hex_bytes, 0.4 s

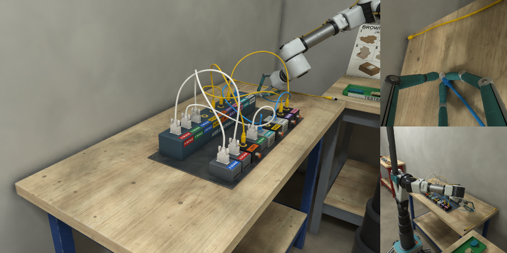R 328 516 1516, -32 62 71, 26 78 -57, 14, tips 0 -17 199, 11 5 201, -11 5 201. Base. Camera 532, 0 41 91, 100 0 0

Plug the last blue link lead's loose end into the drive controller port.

7FE6C77047597F980CFFF800800800800800800800800800800800800
